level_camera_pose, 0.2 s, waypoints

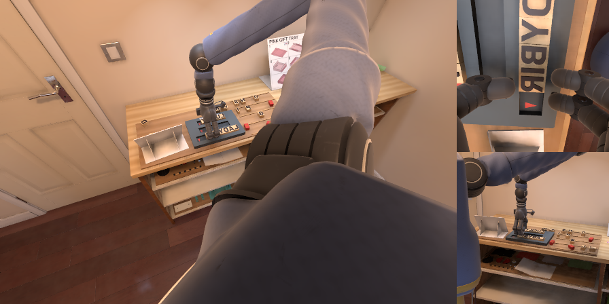R -92 651 652, -1 100 1, 36 1 -93, 37, tips 0 -31 159, 15 29 160, -15 29 160. Base. Head -59 51. Camera 709, 0 78 63, 100 0 0
R477663413499600501536501407037t500500500i500500500m500500500 B500500500 E500500

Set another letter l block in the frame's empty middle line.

R481659415499600501535501406038 E501500
